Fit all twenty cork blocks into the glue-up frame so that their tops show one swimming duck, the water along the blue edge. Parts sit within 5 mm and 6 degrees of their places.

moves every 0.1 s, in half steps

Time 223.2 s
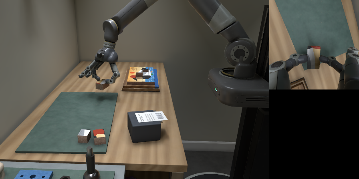C523 R462610550479596481409488540033t500469658i530613667m500525660r470613667e555490536

R572502599500486502500
R572502599502484500500
R572500599502484500500
R572502599500486502500
R572504599500486502500
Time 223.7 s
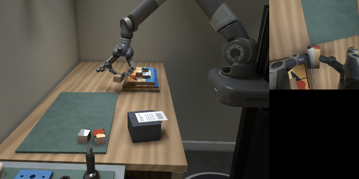C523 R482611577480596479405485526033t500469658i530613667m500525660r470613667e565488550

R572504597500486502500
R570504597500486502500
R572504599502486502500
R566504595502486500500
R558504581500488500500
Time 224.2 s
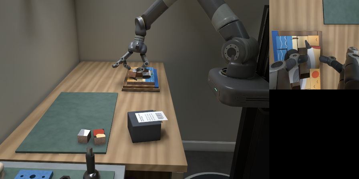C523 R501612604481595477402483512033t500469658i530613667m500525660r470613667e574491563

R545502564500490500500
R536502548500494500500
R523500533500496500500
R513502519
R506502508500498500500
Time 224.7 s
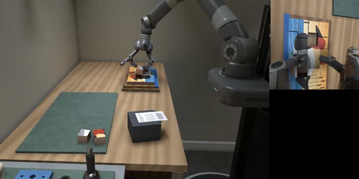C523 R510612616482595475402483506033t500469658i530613667m500525660r470613667e577495569

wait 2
R500498500
hold
R500500500
R498506500502502502500
R498510498
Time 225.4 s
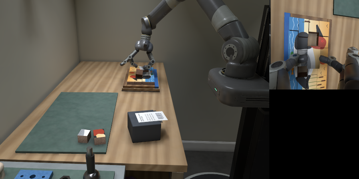C523 R510613617481595475402482506033t500469658i530613667m500525660r470613667e577495570

R500512498
R500510500
R502506500
R502502500500500496500
R498504500499500488500
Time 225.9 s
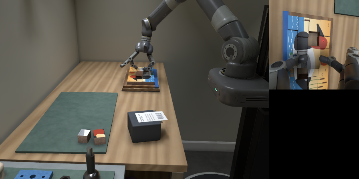C523 R510615616481595476402482506033t500469658i530613667m500525660r470613667e577496570

R492510500499500482500
R492518500499500482500
R496516500501500488500
R498512500500500494500
R498510502
